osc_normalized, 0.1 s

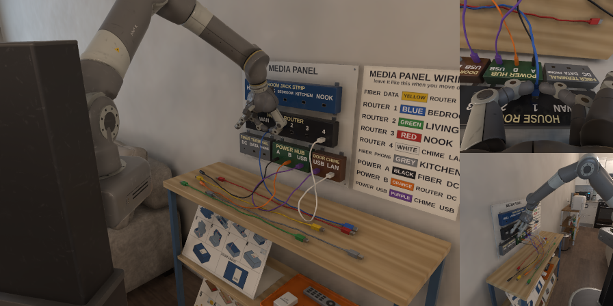R 691 -303 229, 32 -15 -93, 50 87 3, 8, tips 0 -17 159, 30 127 155, 0 15 160, -30 126 155. Base. Camera -561 -465 582, 92 23 -33, 23 -97 -3

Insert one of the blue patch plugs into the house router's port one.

[0.010, -0.008, -0.008, 0.000, 0.000, 0.000, 1.00, 0.000, 0.000, 0.000, 0.000, 0.000, 0.000, 0.000, 0.000, 0.000, 0.000, 0.000, 0.000, 0.000, 0.000, 0.000]
